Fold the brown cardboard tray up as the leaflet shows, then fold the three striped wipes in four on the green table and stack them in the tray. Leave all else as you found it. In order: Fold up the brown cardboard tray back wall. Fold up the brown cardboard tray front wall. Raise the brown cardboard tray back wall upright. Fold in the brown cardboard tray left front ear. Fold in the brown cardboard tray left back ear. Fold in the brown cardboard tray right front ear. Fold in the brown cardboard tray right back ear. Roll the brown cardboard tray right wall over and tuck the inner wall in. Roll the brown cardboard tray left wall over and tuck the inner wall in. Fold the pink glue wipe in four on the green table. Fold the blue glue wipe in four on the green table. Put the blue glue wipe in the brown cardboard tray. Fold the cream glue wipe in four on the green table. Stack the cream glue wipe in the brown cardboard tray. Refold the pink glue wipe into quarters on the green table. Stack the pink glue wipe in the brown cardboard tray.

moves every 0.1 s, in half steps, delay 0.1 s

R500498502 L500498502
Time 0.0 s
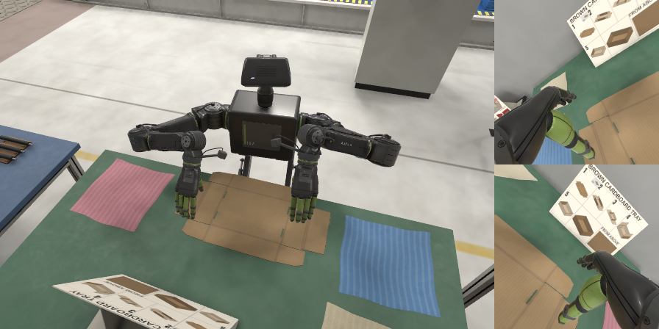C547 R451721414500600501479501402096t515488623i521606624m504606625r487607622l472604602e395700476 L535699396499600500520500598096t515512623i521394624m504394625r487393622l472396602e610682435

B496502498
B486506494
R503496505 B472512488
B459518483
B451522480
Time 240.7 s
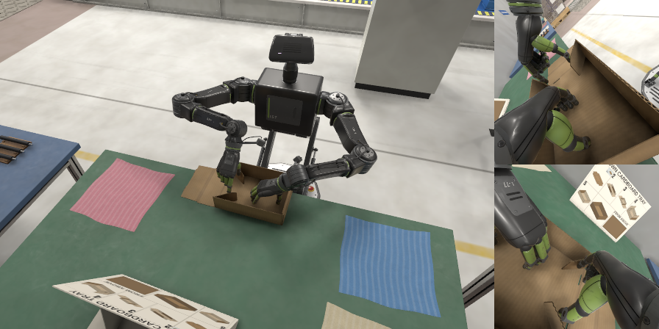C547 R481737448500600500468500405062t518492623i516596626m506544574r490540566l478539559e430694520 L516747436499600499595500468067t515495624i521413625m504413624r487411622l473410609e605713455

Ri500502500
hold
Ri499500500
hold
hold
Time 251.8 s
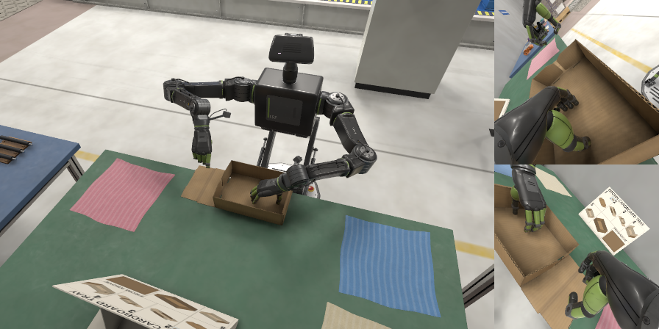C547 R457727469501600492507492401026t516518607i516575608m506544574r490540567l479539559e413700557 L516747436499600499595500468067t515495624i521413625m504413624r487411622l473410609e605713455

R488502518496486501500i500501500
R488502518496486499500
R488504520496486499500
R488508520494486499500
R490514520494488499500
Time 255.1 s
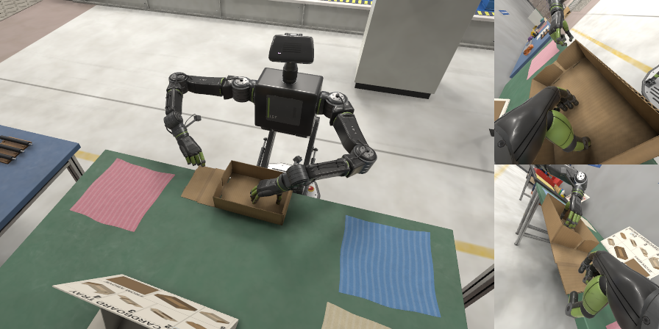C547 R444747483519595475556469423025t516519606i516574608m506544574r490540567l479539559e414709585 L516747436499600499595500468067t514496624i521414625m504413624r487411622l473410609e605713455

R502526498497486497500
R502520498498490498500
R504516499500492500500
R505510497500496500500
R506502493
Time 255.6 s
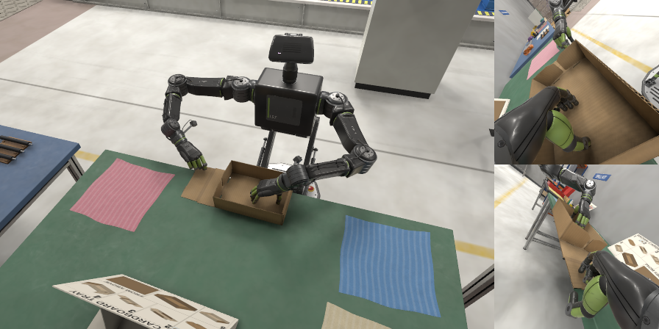C547 R444754483523594475564466431025t516519606i516574608m506544574r490540567l479539559e413710583 L516747436499600499595500468067t515496624i521414625m504413624r487411622l473410609e605713455

R508500491
R510500490
R511500488
R513500488
R513498488t501500500
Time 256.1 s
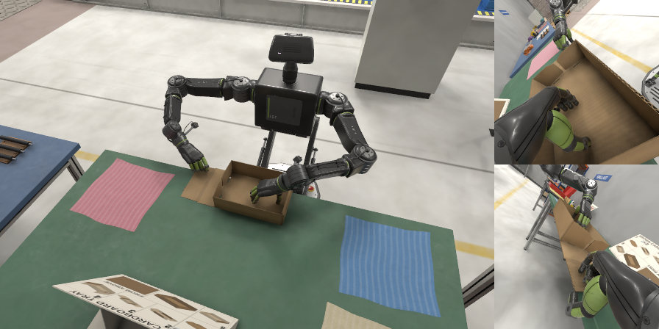C547 R446754481524594475564466431025t516519606i516574608m506544574r490540567l479539559e413710581 L516747436499600499595500468067t514496624i521414625m504413624r487411622l473410609e605713455

R512496490
R510496492
R506498493
R503498495
hold
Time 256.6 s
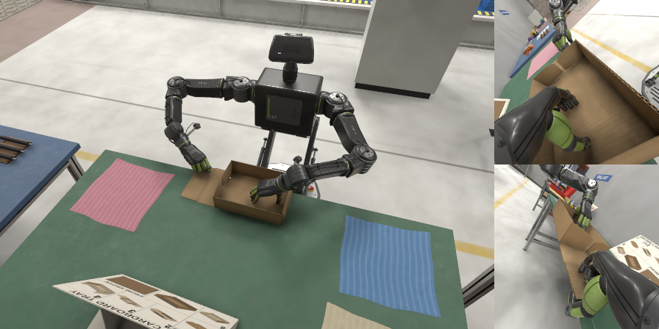C547 R449754479524594475564466431025t517519607i516574608m506544574r490540567l479539559e413711579 L516747436499600499595500468067t514496624i521414625m504413624r487411622l473410609e605713455

hold
hold
R502494498502496500500e499492496
R503486497502494502500
R505478497503492505500
R507476497503490503500t499500500
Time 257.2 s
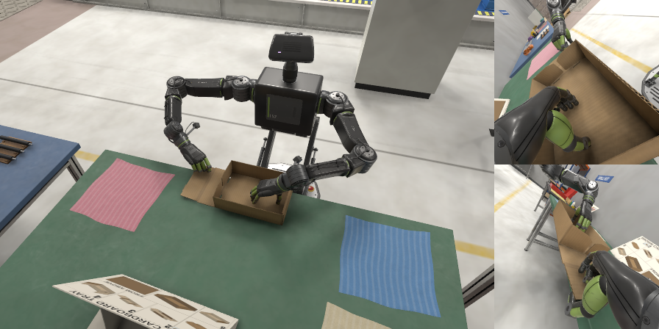C547 R449752479524594476566466433025t517519607i516574608m506544574r490540567l479539559e412709578 L516747436499600499595500468067t515496624i521414625m504413624r487411622l473410609e605712455

R507472497503490503500
R507472497503492503500
R511470496503492505500
R511472496503490505500
R511472496503490503500
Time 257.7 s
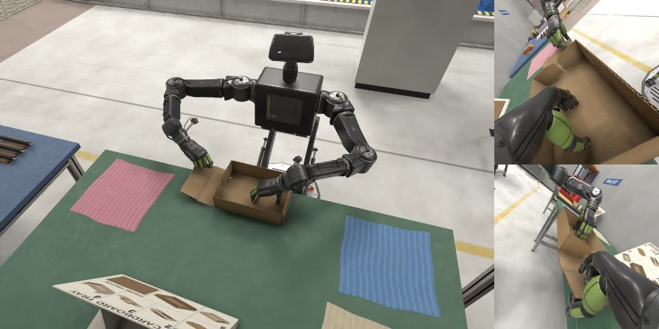C547 R451745479522595480572470438025t516519607i516574608m506544574r490540567l479539559e412709574 L516747436499600499595500468067t515496624i521414625m504413624r487411622l473410609e605712455

R513472495503492503500t500501499
R515474495503492503500
R515474495503490505500e500486480 Le502510500
R515474495503490505500
R517476496503492503500
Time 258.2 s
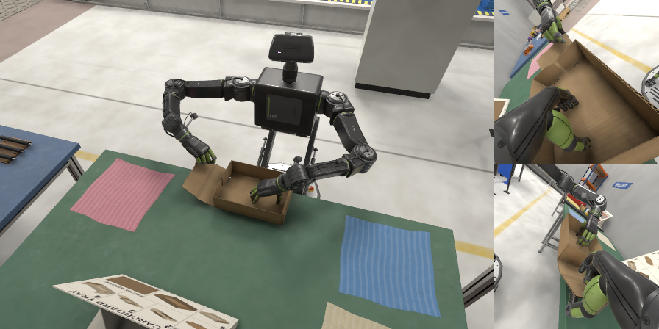C547 R454739478521597485578474444025t516519606i516574608m506544574r490540567l479539559e412706569 L516747436499600499595500468067t515496624i521414625m504413624r487411622l473410609e605712455

R515480495502494502500
R511484496502494502500t501501499
hold
R503498497
Rt501500500
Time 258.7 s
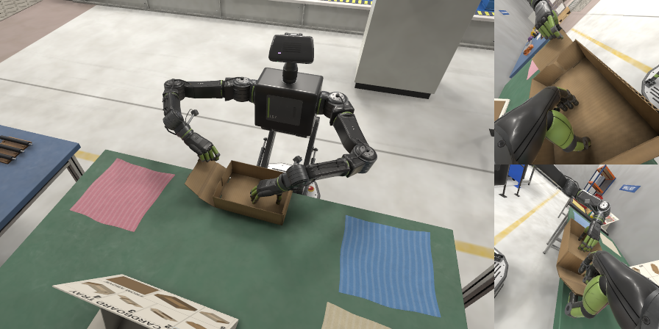C547 R457734478520597488582477448024t517520606i516574608m506544574r490540567l479539559e412705565 L516747436499600499595500468067t515496624i521414625m504413624r487411622l473410609e605712455

hold
R502498498t498494504i499506504
R511492496502498502500t496487514i498515516
R518484492502496502500t498476518i499529516
R521478490502496502500t501470510i500524510
R518474492500494502500t503479501
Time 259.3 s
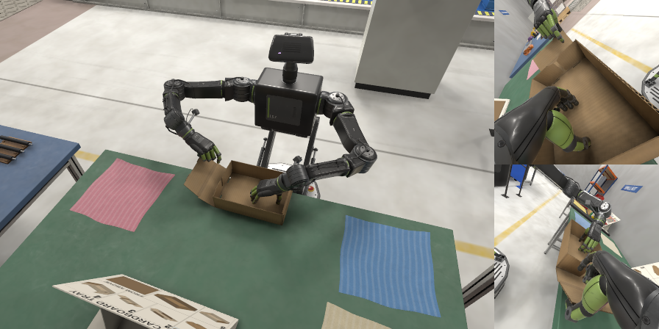C547 R459733477519597489583478449048t515505620i514592623m506544574r490540567l479539559e412704563 L516747436499600499595501468067t515496624i521414625m504413624r487411622l473410609e605712455

R520474492500494500500t505490497i501503499
R520474492500494500500
R518476492500494500500t502501500
R518476494500494500500t501504502
R520478492502494500500t500506502
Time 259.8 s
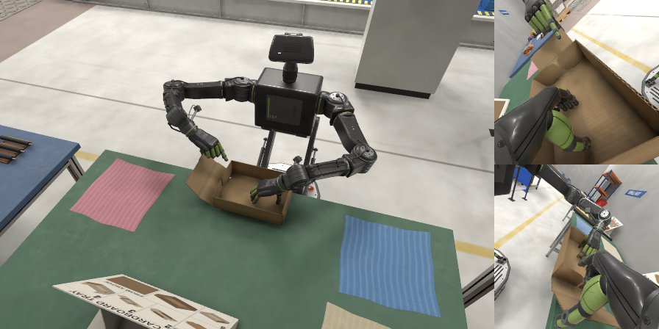C547 R463726475519598489586478454075t519482620i516602625m506544574r490540567l479539559e413702558 L516747436499600499595500468067t515496624i521414625m504413624r487411622l473410609e605712455

R522480491502494502500t499508503
R522484491500494502500t500508503
R520488492500494500500t498508503e506486483
R522488491500494500500
R522488491500496500500t500506502
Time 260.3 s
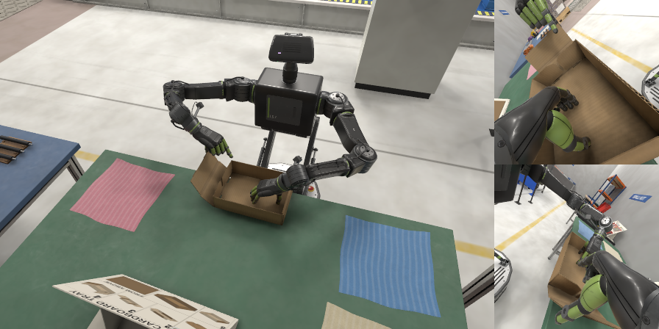C547 R468721474519598491589479459071t520487622i516602625m506544574r490540567l479539559e414699553 L516747436499600499595500468067t515496624i521414625m504413624r487411622l473410609e605712455

R524490491500494500500t501504501
R524490491500494500500
R524490491500494500500t500503500
R522490491500494500500t499502500
R522490491t498501499
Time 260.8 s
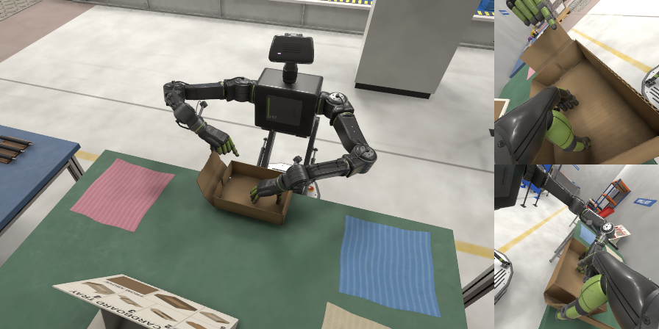C547 R474718472519598492591479463067t521491624i516602625m506544574r490540567l479539559e416697547 L516747436499600499595500468067t514496624i521414625m504413624r487411622l473410609e605712455

R522490491
R522490491t499500500
R522490491t499502501
R521492490t500501500
R518494492t499502500
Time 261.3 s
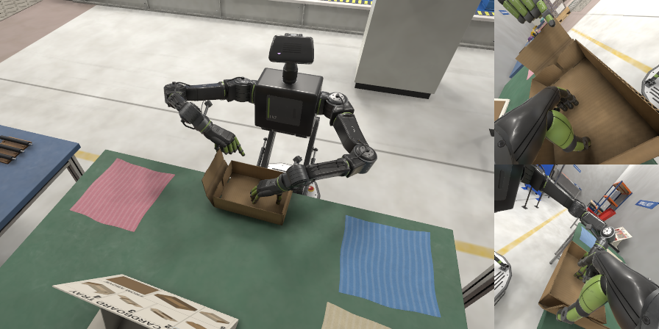C547 R480715470519598492591479465068t520490623i516602625m506544574r490540567l479539559e418696543 L516747436499600499595500468067t515496624i521414625m504413624r487411622l473410609e605712455

R511496494
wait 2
Rt499501500
hold
Rt498501500
Rt496497500
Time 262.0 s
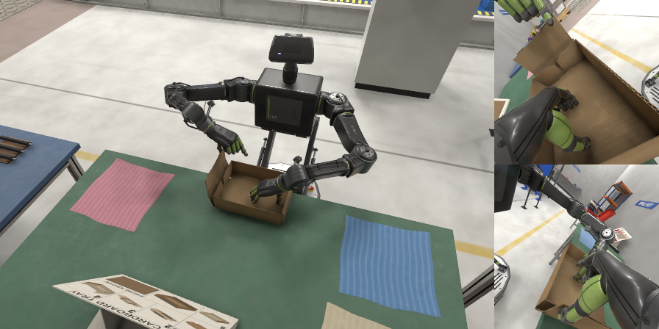C547 R482715469520598492591479465067t519491622i516602625m506544574r490540567l479539559e418695541 L516747436499600499595500468067t515496624i521414625m504413624r487411622l473410609e605712455

Rt496497501i501504499m500500508r500499502l500500501
Ri503504499m499509529r500498518l501496509
Ri505504499m498536546r498520546l499505533
Rm498560541r496555552l496534547
Rm499554522r498560536l492564534
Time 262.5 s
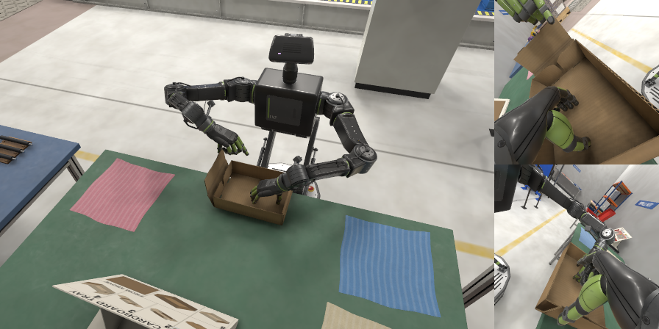C547 R482715469520598492591479465083t515486622i519605624m505562614r489545600l480537581e418695541 L516747436499600499595500468067t515496624i521414625m504413624r487411622l473410609e605712455

Rm500527504r500544510l492556512
Rm500510499r501522499l497535494
Rt500502501r500511498l500513495
Rt500503501
hold
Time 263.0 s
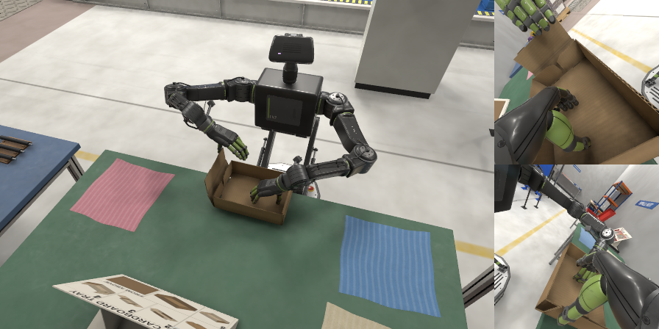C547 R482715469519598492591479465096t515486622i521604625m504606625r488605622l472604603e418695541 L516747436499600499595500468067t515496624i521414625m504413624r487411622l473410609e605712455

hold
R507500497502494502500t500501500i500488500m500488500r500488500l500491504
R513498495503490505500i500488501l500490505
R518498492505494507500t499500500i500488500m500488500r500488500l500494503
R518500492502498509500t499510502i500503500m500502500r500497500
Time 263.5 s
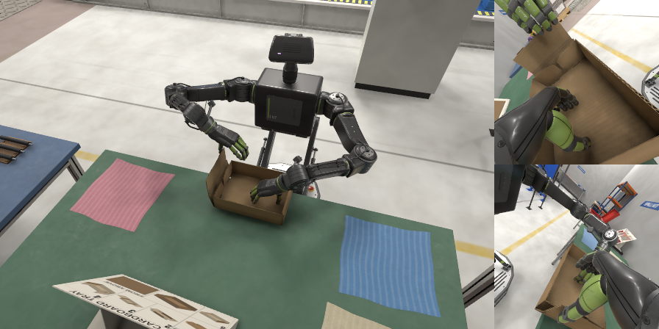C547 R484714469517598494593482468092t516487623i521593626m504595625r488596622l473593608e419694539 L516747436499600499595500468067t515496624i521414625m504413624r487411622l473410609e605712455

R516502491502500509500t500525504i500498501m500500501l500502499
R514502491503500507500t501541503i500489502m500496500
R514502491503500507500t502548497i500479501m500490500e512482484
R514502491503500507500t501537495i500483500
R516504491503500507500t501527490i500482496m500487498r500494500l499498501
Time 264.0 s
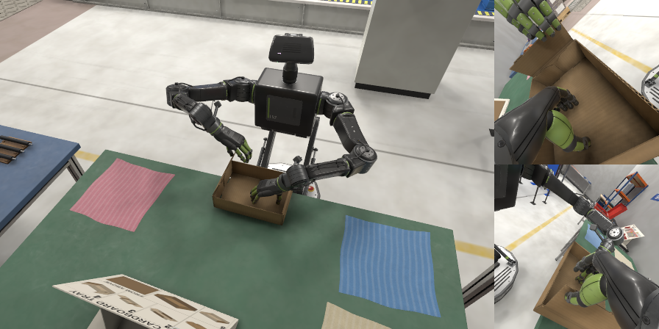C547 R487715467510599497594489468041t517527626i521578627m504589626r488594622l473592608e422691534 L516747436499600500595500468067t515496624i521414625m504413624r487411622l473410609e605712455

R514508493502500509500t498468499i500514498m500502500r500496500l499499500
R514508493502500509500t498456499
R513510495502500509500t498450499
R513510495502500509500t499470495
R513510495502500509500
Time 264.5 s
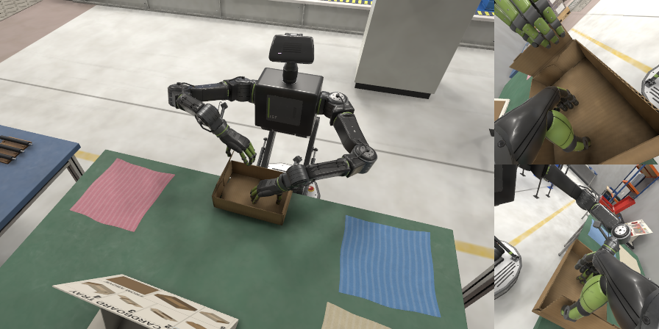C547 R491717465503600499595497468081t515493622i521589625m504589626r488590622l473588610e425688530 L516747436499600499595500468067t515496624i521413625m504413624r487411622l473410609e605712455

R511512494504500509500t500496498
R511512494504500509500t500505501
R511512496502500509500t500510502
R509512496502500509500t500511502
R507512495502500509500t500509501
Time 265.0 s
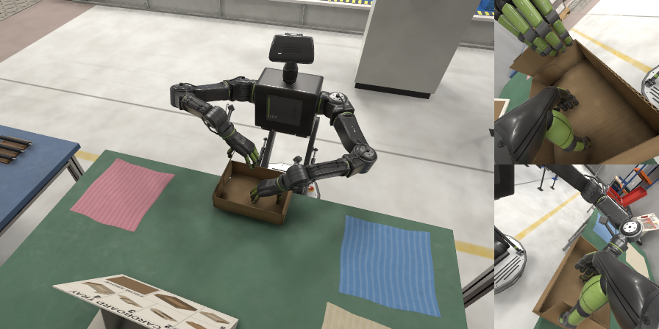C547 R493720464494600502595507468085t514489621i521590625m504589626r488590622l473588610e428686526 L516747436499600499595500468067t515495624i521413625m504413624r487411622l473410609e605712455

R507512495503500507500
R507514497503500507500
R507516497502500509500t499503501
R507516497502500509500t499503501
R505516497503500507500t499504501
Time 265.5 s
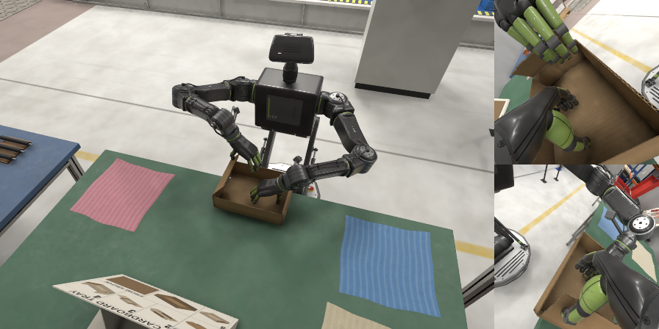C547 R495724464486599505594515468079t514495622i521590625m504589626r488590622l473588610e431685523 L516747436499600499595500468067t515495624i521413625m504413624r487411622l473410609e605712455

R502512498503500505500
Rt500504500
Rt500504500
hold
Rt501504501
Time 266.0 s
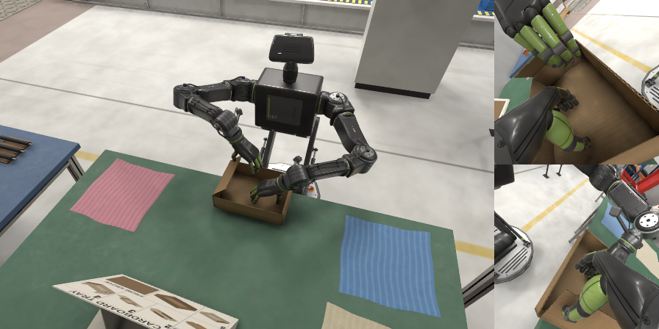C547 R495725464482598506593519469076t514499622i521590625m504589626r488590622l473588610e433684521 L516747436499600499595500468067t515495624i521413625m504413624r487411622l473410609e605712455

Rt501504501
hold
Rt501504500
hold
Rt501504500
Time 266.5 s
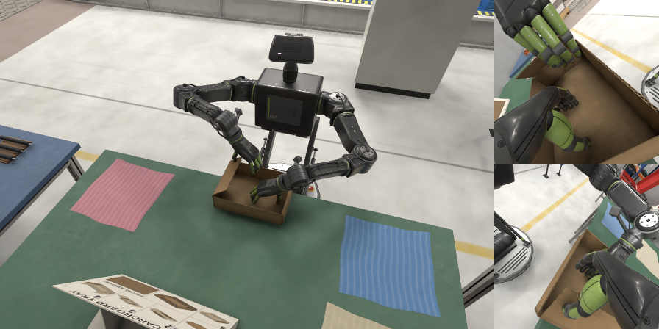C547 R495725464482598506593519469073t514502623i521590625m504589626r488590622l473588609e433684521 L516747436499600499595500468067t515495624i521413625m504413624r487411622l473410609e605712455

hold
Rt501504500
Rt501504500
Rt501504500
Rt501504500
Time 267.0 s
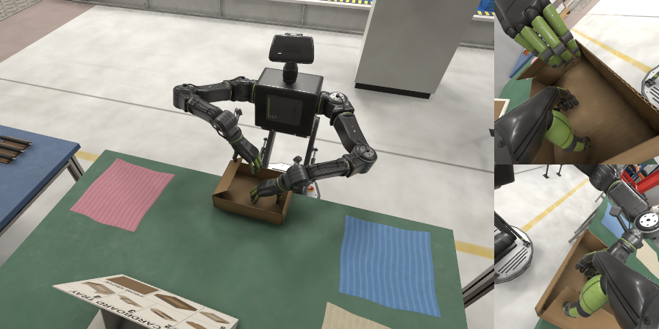C547 R495725464482598506593519469071t515504623i521590625m504589626r488590622l473588609e433684521 L516747436499600499595500468067t515495624i521413625m504413624r487411622l473410609e605712455

Rt501504500
Rt501504501
Rt501505501i500492500m500493500r500493500l500495500
R496502499t500503501i500487500m500488500r500488500l500490500
R492506498t500502500i500488500m500488499r500488500
R494508499t500501500i500488500m500488499r500488500l499496498
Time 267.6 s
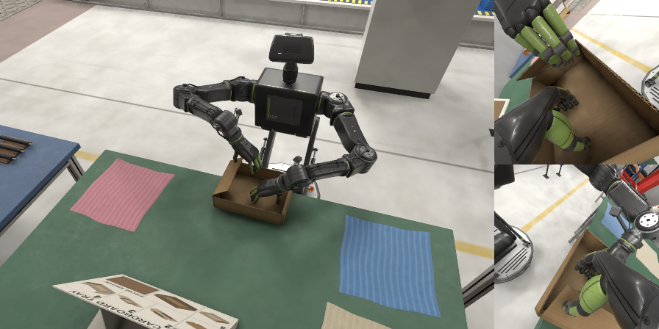C547 R494725464482598506593519469063t515505624i521583625m504583626r488584622l473583611e432685521 L516747436499600499595500468067t515495624i521413625m504413624r487411622l473410609e605712455

R496512499498500498500i500488500m500488500r500488500l499494499
R498512500i500488500m500489500r500488500l500490500e492504509
R496512499499500496500i500489500m500489500r500488500l500488500e492504509
R494512499498500491500t501509500i500500499m500501499r500497500l500494500
R492514500497500487500t501510500i500502499
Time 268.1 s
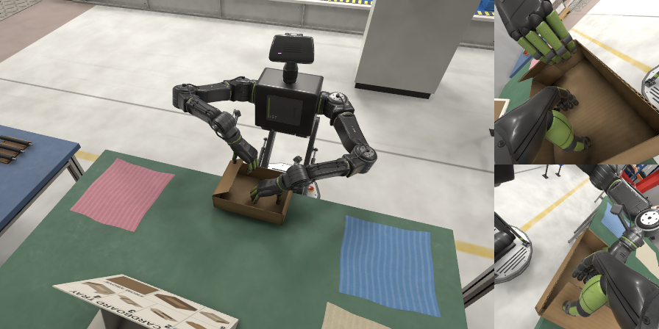C547 R494727464484599505593517468045t515505624i521564625m504565625r488565622l472569610e431685522 L516747436499600499595500468067t515495624i521413625m504413624r487411622l473410609e605712455

R491514502497500487500l500501500
R492512500497500487500t500510500i500497500m500498500r500498500l500497500
R492512500497500487500t500509500i500495500m500496500r500496500l500496500
R490512500497500487500t500510500i500494500m500495500
R489510502497500487500t500511499i500494499m500495500r500497499
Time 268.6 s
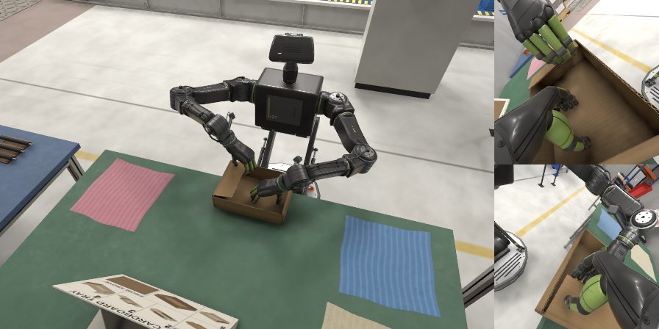C547 R492729464494600502594506468035t516515624i521563625m504567624r487565622l472565609e427690526 L516747436499600499595500468067t514495624i521413625m504413624r487411622l473410609e605712455

R489506502495500487500t500507500i500496500r500497499
R488504497495500487500t500507499i500496500m500495500
R487506495496500489500t500507499i500497500m500495500
Rt499508499i500496499
R497504495t499508499r500499500
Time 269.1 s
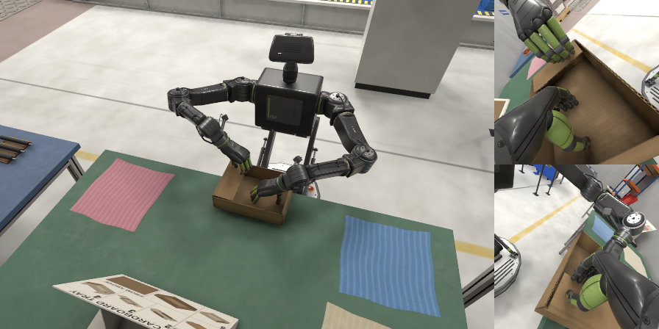C547 R490730464504600498595495468018t517526623i521557624m504560625r488560621l472563609e423695530 L516747436499600499595500468067t514495624i521413625m504413624r487411622l473410609e605712455

Rt499507499i500498499m500499499
R500502498t499507498i500498499m500499499
R500500498t500506498i500498499
Rt500506499m500499500
Rt500504499i500498500
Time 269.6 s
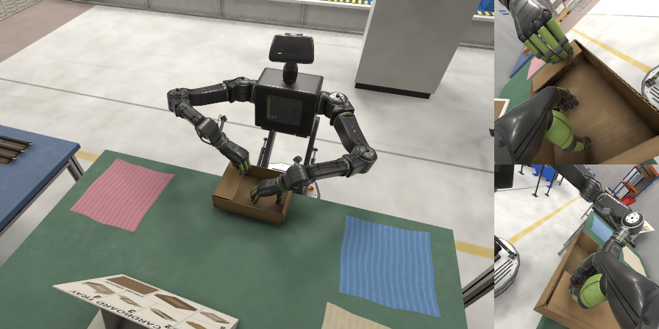C547 R489731463505600498594494468004t516536621i521553623m504557624r488559621l472563609e423695530 L516747436499600499595500468067t515495624i521413625m504413624r487411622l473410609e605712455

Rt500504499i500498500m500499500
R500500498502500502500t500503499
R498500498502500509500t500499501i500503500m500502500r500501500
R497502495504500517500t499494503i500508502m500505501r500503500l500501500
R495504495509500524500t499492504i500510503m500506502r500504500l500502500
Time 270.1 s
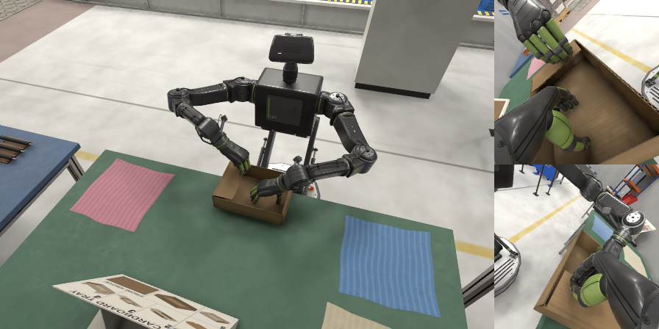C547 R489730463503600499595497468000t516540621i521552623m504556624r488559621l472563609e424694530 L516747436499600499595500468067t515495624i521413625m504413624r487411622l473410609e605712455

R495504493510500529500t499491503i500509502m500505501
R493504492510500531500t499493502i501507501
R493504492510500529500t500497501i501505501m500501500
R495504493507502524500t500500501
R497502495505502515500t500501500
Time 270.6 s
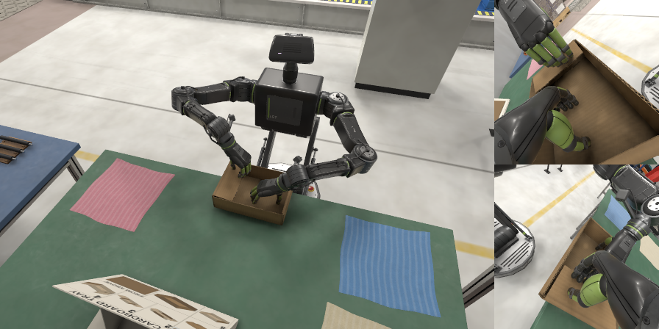C547 R487731462478597508592524469019t515530625i521564625m504562625r488563621l472565609e431688522 L516747436499600499595500468067t515495624i521413625m504413624r487411622l473410609e605712455

R496500499503500507500
Rt500501499i499499499
hold
Ri499499500
Ri500499500
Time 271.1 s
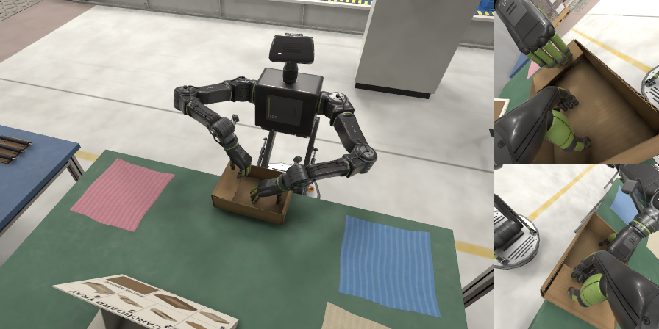C547 R486731462471595510590531469017t515531624i521564625m504562625r488563621l472565609e433686520 L516747436499600499595500468067t515495624i521413625m504413624r487411622l473410609e605712455

R498502498t500489500i500510500m500510500r500510500l500510500
R491502494t500477500i500524499m500522500r500519500l500521500
R487502493500498502500t500478500i499530498m500521500r500518501l499521500e500496502
R488500491t500485500i499527498m500515500r500514500l501513499e502494500
R490498492500500500500i499517498r500508500l501505499
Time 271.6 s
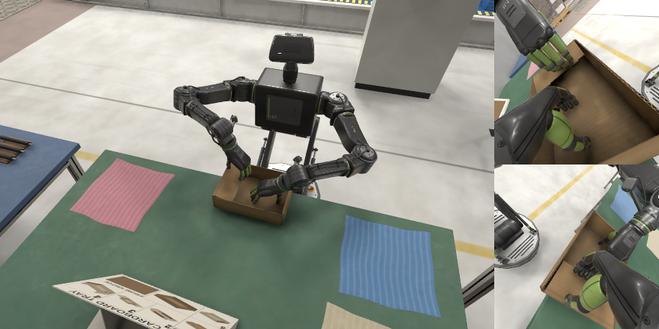C547 R484732461471595510590531469054t515513624i521583625m504581625r487579622l472584610e433686520 L516747436499600499595500468067t515495624i521413625m504413624r487411622l473410609e605712455

R491498492i500499501m500504500
R491498492i501490502
R492500490i501489502
R490500490
R490498490i500497500m499501501
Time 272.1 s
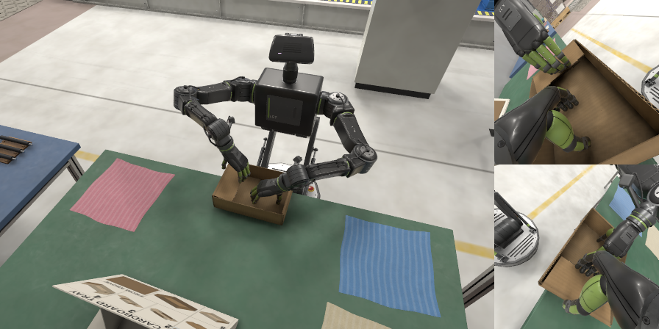C547 R482731459471595510590531469066t515507624i521589625m504587625r487587622l472588609e433686520 L516747436499600499595500468067t515495624i521413625m504413624r487411622l473410609e605712455

R490498492
R491498492m499500501
R490498492
R492498490m500498500
R492498490
